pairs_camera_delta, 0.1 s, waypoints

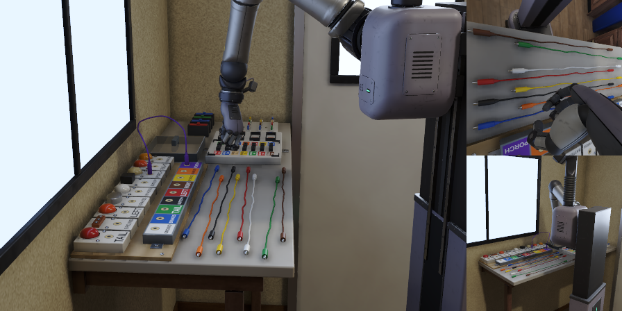R -21 -32 1716, -38 68 62, 36 73 -58, 11, tips 14 23 90, 14 56 92, 6 37 62, -8 34 56. Base. Camera 543, 0 -96 -28

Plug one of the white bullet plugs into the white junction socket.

position x=+30 y=+14 z=+0 rotation rx=+7.1 ry=-12.0 rz=-23.4 grip=+1 thumb thumb_x=-1 thumb_y=+0 thumb_z=+0 index index_x=+0 index_y=+1 index_z=+0 middle middle_x=+0 middle_y=+0 middle_z=+0 ring ring_x=+0 ring_y=+0 ring_z=+0 | base forward=+0 left=+1 turn_left=+0.0
